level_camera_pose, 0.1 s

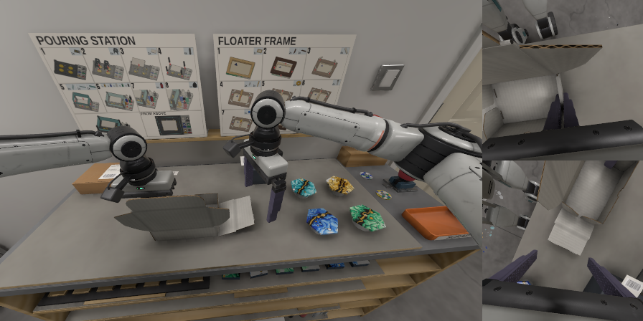R 51 359 316, 0 100 1, -39 -1 92, 128. L -238 423 295, 0 100 1, -100 0 -8, 6. Base. Head -12 35. Camera 1289, 0 58 81, 100 0 0
R513590329500600501461499592128 L441606324500600501400500492006 B500500500 E500500

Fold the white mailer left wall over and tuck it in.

R517590330500600500437500577088 L441607324500600500400500493005
